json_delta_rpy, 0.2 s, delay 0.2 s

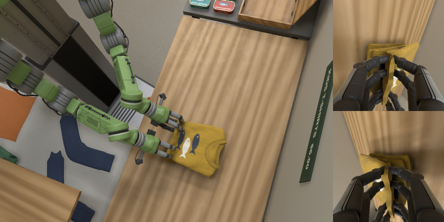R 608 -118 894, 63 21 -75, -75 -10 -66, 1, tips 19 -10 144, 18 7 142, -18 8 143, -18 -10 145. L 578 -10 894, 65 13 -75, 69 30 66, 3, tips 18 13 145, 18 -6 142, -18 -7 143, -18 13 146. Base. Camera 865 -171 2052, -30 15 -94, 81 56 -17

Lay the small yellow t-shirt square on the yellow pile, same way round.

{"right": {"position": {"x": -1.7, "y": -1.1, "z": -1.9}, "rotation": {"roll": -1.6, "pitch": -0.5, "yaw": 0.9}, "grip": 0.00, "index": {"index_x": 0.0, "index_y": -1.0, "index_z": -0.3}}, "left": {"position": {"x": -1.6, "y": 0.4, "z": -2.5}, "rotation": {"roll": 1.9, "pitch": 0.9, "yaw": -0.9}, "grip": 0.00}}
